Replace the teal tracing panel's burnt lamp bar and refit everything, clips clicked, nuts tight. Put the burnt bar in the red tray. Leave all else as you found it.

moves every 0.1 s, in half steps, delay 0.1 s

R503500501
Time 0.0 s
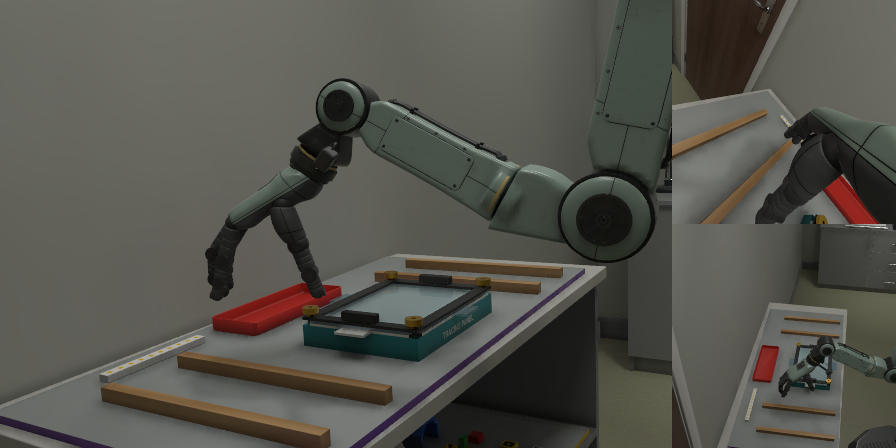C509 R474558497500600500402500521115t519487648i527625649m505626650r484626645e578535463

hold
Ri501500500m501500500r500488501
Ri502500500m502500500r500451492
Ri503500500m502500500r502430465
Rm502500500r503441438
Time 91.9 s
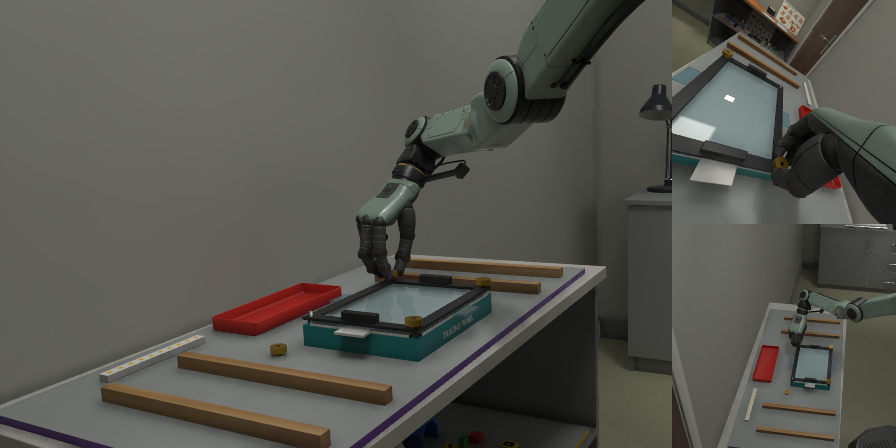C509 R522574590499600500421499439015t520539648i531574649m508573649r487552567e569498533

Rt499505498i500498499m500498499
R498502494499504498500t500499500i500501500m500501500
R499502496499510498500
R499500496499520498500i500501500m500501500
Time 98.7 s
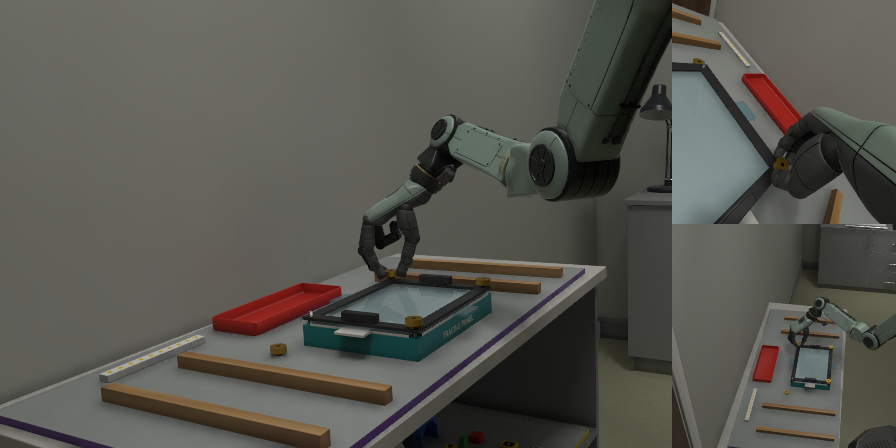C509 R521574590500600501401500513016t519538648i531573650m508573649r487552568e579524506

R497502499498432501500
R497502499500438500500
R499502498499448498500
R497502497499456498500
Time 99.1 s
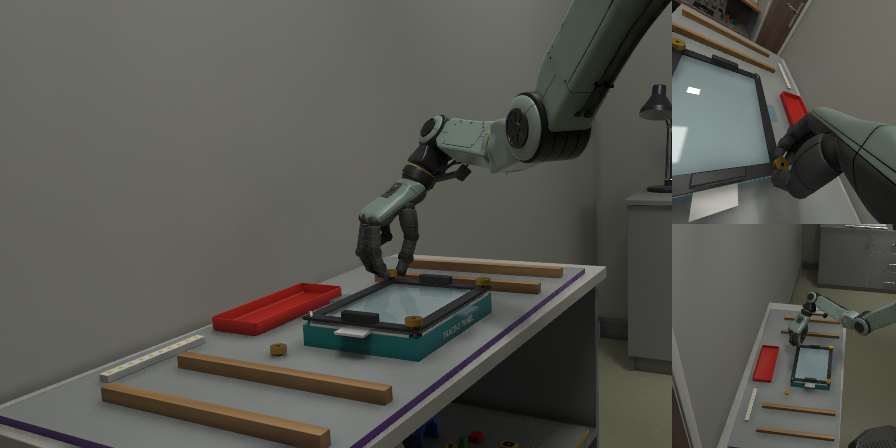C509 R522574590499600501407499463016t520538648i531573650m508573649r487552568e574512521

R497502497499460498500
R499502496499466498500
R499500496
R499496496499496498500
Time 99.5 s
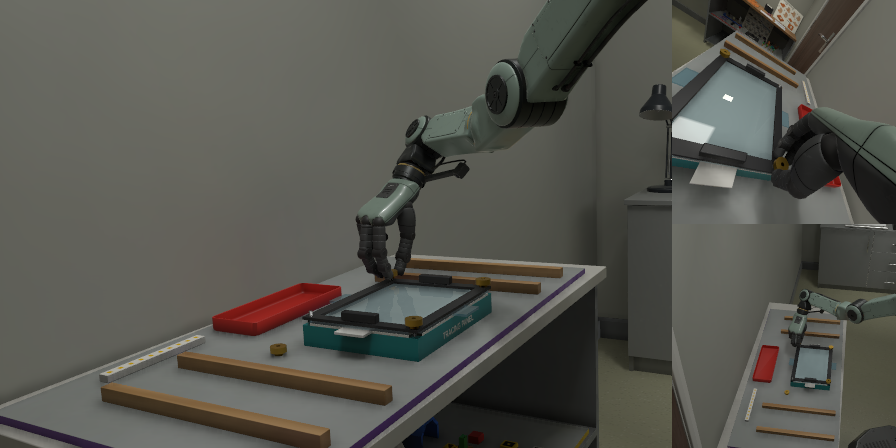C509 R522574590500600500421500439016t520538648i531573650m508573649r487552568e569499532

R499494496
hold
R499498496
hold
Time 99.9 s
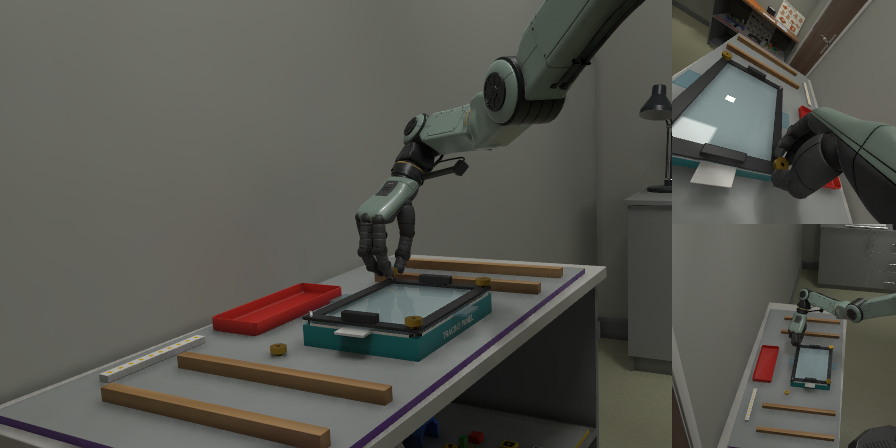C509 R522573590500600500421500439016t520538648i531573650m508573649r487552568e569498532

hold
R499502496
hold
R499498496
R499488498500502500500
R501486504500512500500
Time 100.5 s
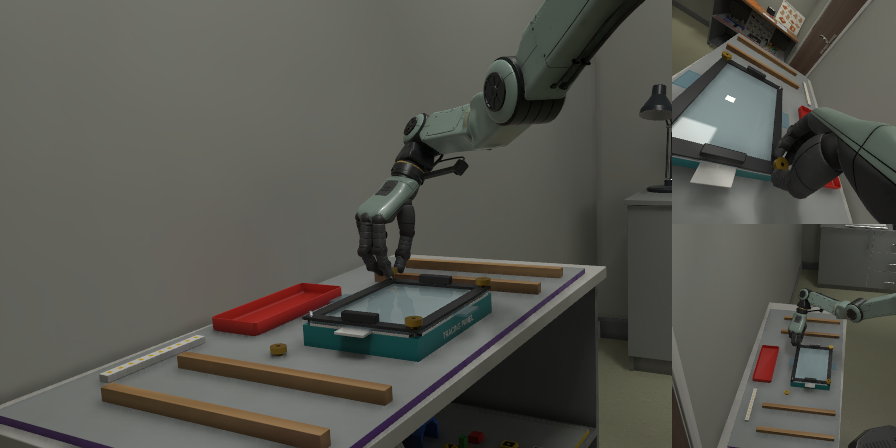C509 R522573590500600500421500439016t520538648i531573650m508573649r487552568e569498532

R504492520502528499500
R508500531500542500500
R510504537500552500500t502516495i498492497
R510504539500556500500
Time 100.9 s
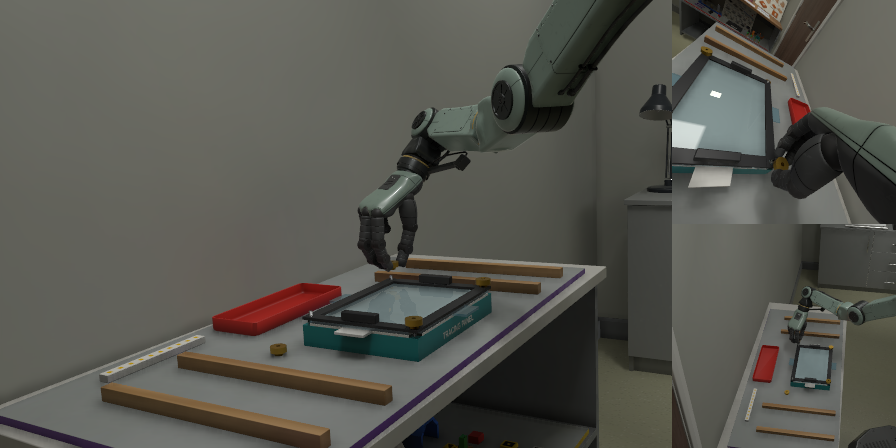C509 R523571595500600500410500456016t520538648i531573650m508573649r487552568e572502530

R510504539502556499500
R509508535503556501500
R505520523503556501500
R502532512502556499500
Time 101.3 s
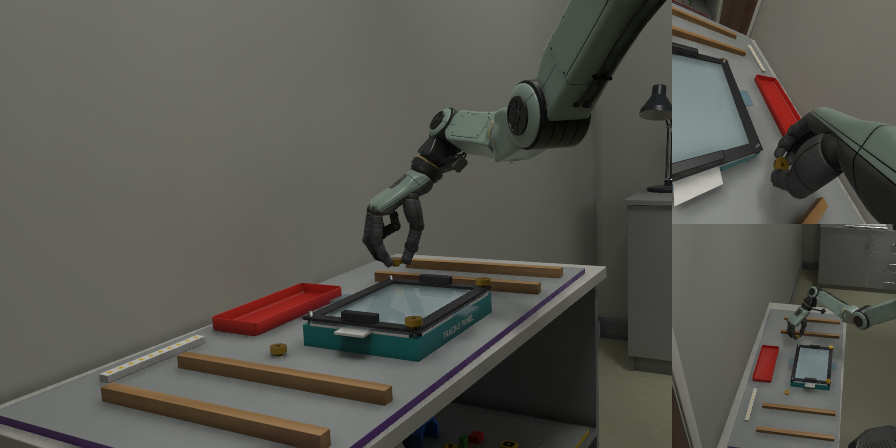C509 R525572604500600499400500497017t520538648i531573649m508573649r487552568e577508526

R499540504502556499500
R497544499502554499500
R499544496502548499500
R497542497502536499500
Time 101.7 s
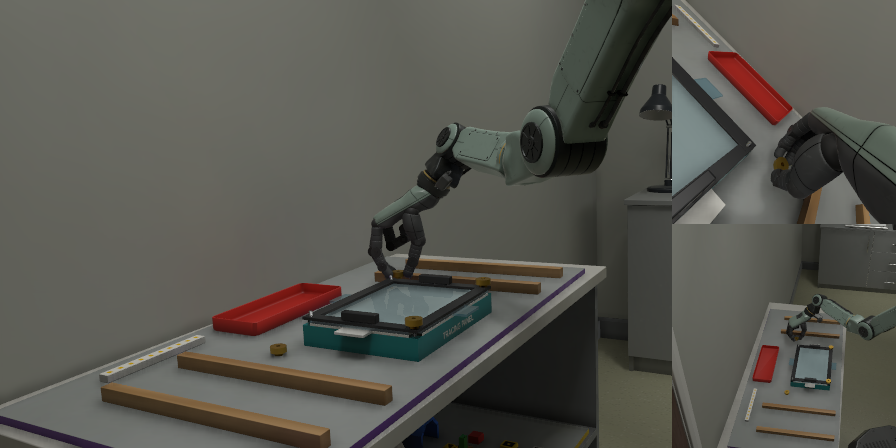C509 R526579606500600499408500538017t520538648i531573649m508573649r487552568e579518515

R497536497502520499500
R499526496
Rt501511497i499494498m499495498
R497504497t500510497
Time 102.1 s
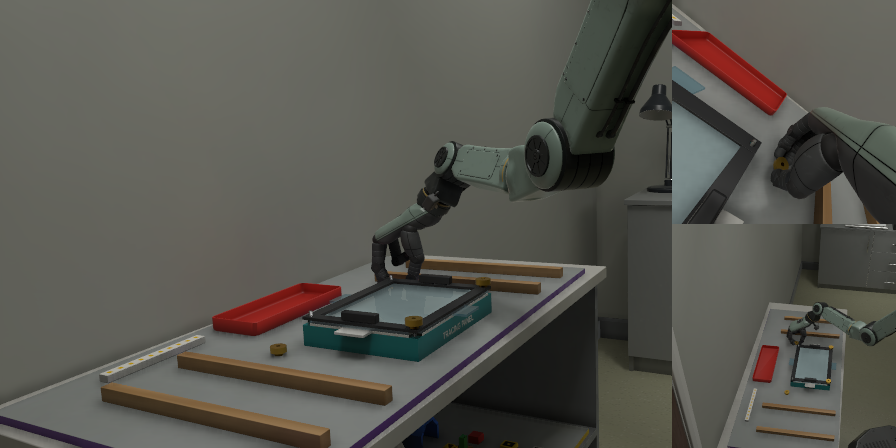C509 R526586606500600500416500554017t520538648i531573649m508573649r487552568e579521511

hold
hold
Rt500506498i499496499m500497499
Rt500501500i500499500m500499500
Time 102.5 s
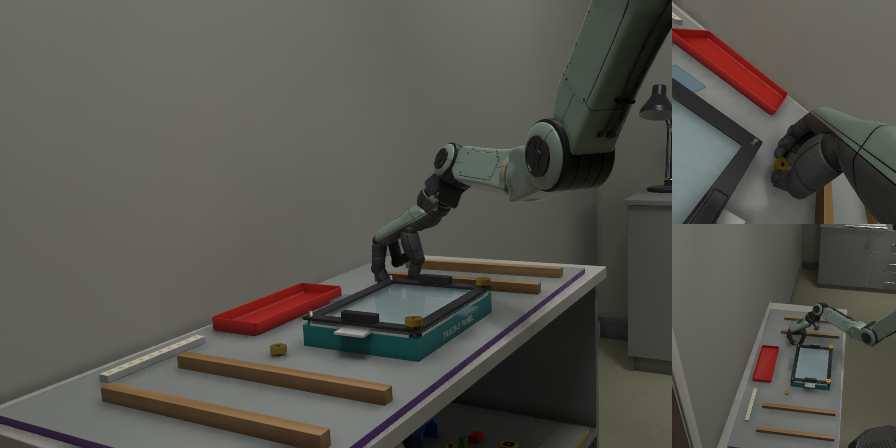C509 R526587606500600500416500554017t520537648i531573649m507573649r487552568e579521510

Rt501500500i500501500m500501500
Rt500499500i500501500
Ri500501500m500501500
Rt500499500i500501500m500501500
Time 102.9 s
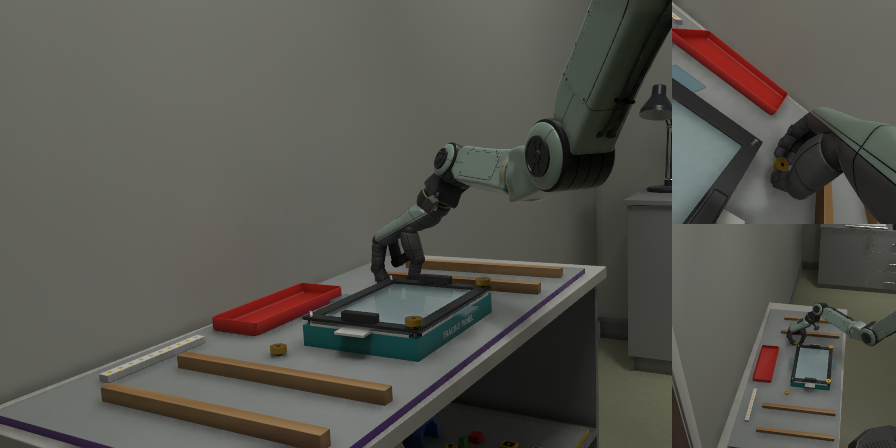C509 R526587606500600500416500554020t520536648i531575650m507575650r487552568e579521510

Rt500495500i500505500m500504500
Rt500492501i500508500m500508500r500498505
Rt500491501i500509500r500499506
Rt500492501m501504500r500499506
R499496498i500501500r500499506
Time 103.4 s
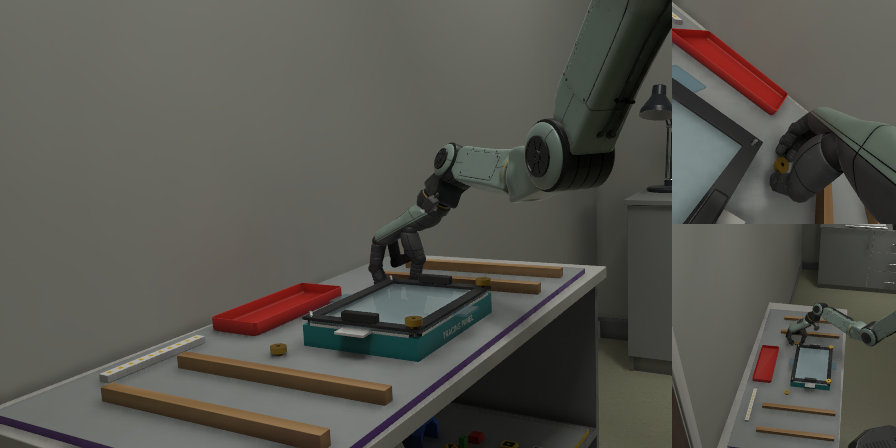C509 R526587606500600500416500554032t520531648i531582650m507582650r487550572e579521510

R499478498t500495500i500498500r500498505
R497456499t500501500r500498504
R497432497t500503500
R493426485t500504500r500500502
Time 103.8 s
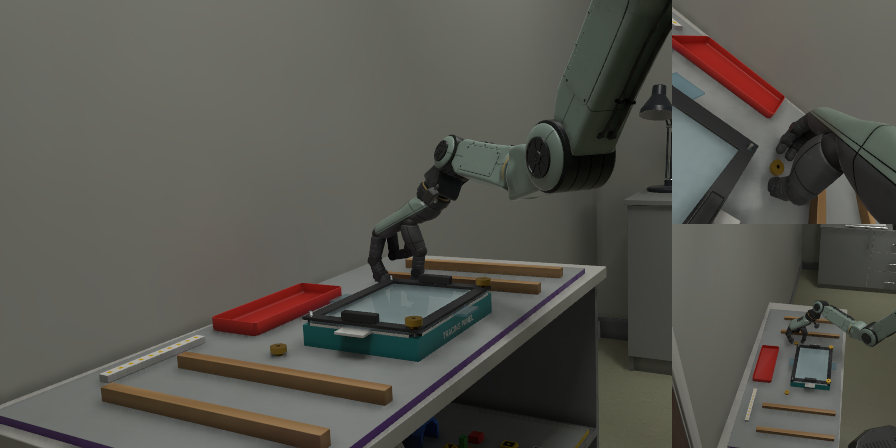C509 R526581606500600500416500554038t520526649i531583650m508583650r487549578e579522510

R483442459r500500501
R475466433
R470486419
R469498413
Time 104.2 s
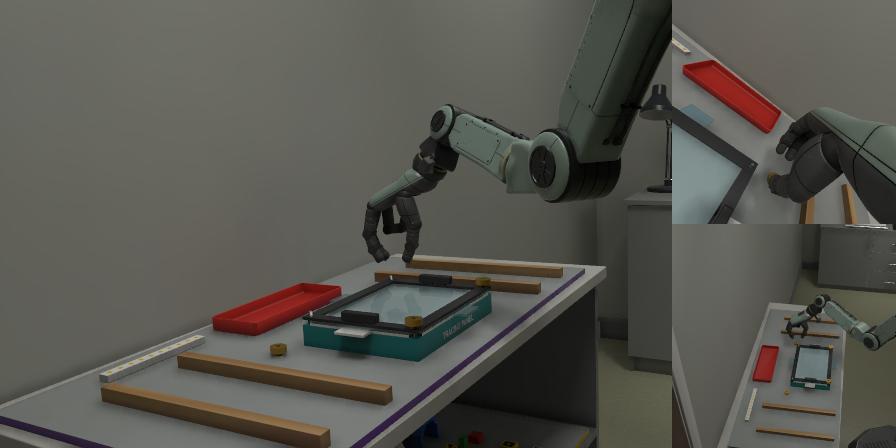C509 R523568598500600501416499554034t520529649i531582650m508583650r487548580e579525504

R467504414
R470504424
R478504442
R486504462
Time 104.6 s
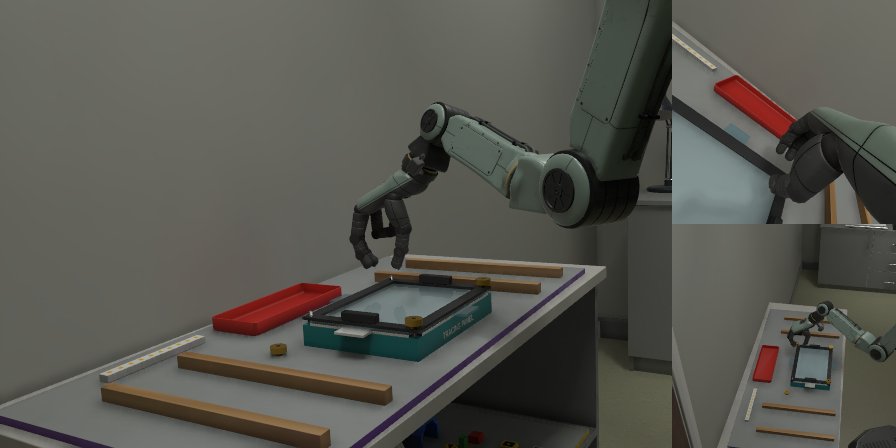C509 R517568580500600501416499554034t520529649i531582650m508583650r487548580e579532490

R493504483
R496502495
hold
hold
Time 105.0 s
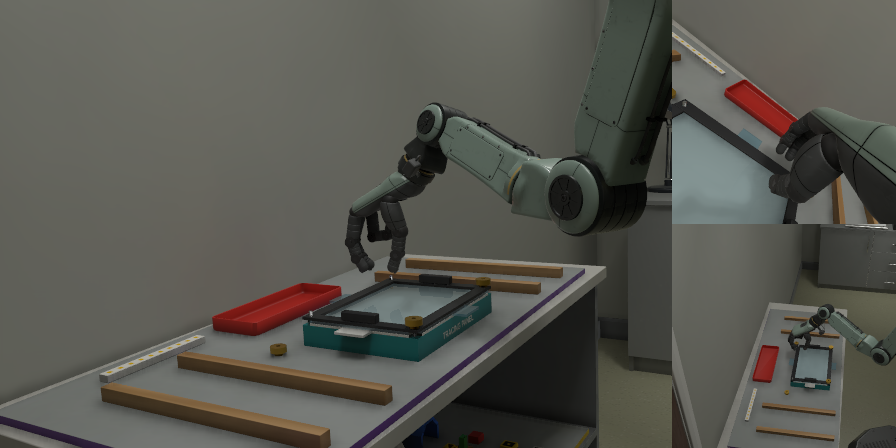C509 R516568575500600500416500554034t520529649i531582650m508583650r487548580e580533487

B498500500
B490500500
B478500500
B466500501
